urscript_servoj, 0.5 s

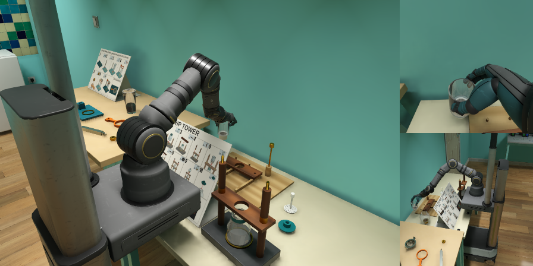R joints 0 53 28 92 44 -22 -3, 623 237 165, 28 58 -76, 90 -43 0, 49, tips 13 10 105, 17 71 105, 3 71 105. Torso joints 569. Base. Camera -269 -590 708, 60 67 -44, 74 -67 -1
servoj([-0.0057, 0.9212, 0.4850, 1.6001, 0.7689, -0.3847, -0.0590])
rq_move(101)
set_thumb([0.013, 0.010, 0.105])
set_index([0.017, 0.071, 0.105])
set_middle([0.003, 0.071, 0.105])
set_torso([0.569])
set_base([0.000, 0.000, 0.0000])

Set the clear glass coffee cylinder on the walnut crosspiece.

servoj([0.0856, 0.4519, 0.4476, 1.9759, 1.1721, -0.4350, -0.1235])
rq_move(148)
set_thumb([0.014, 0.029, 0.101])
set_index([0.017, 0.058, 0.104])
set_middle([0.003, 0.063, 0.104])
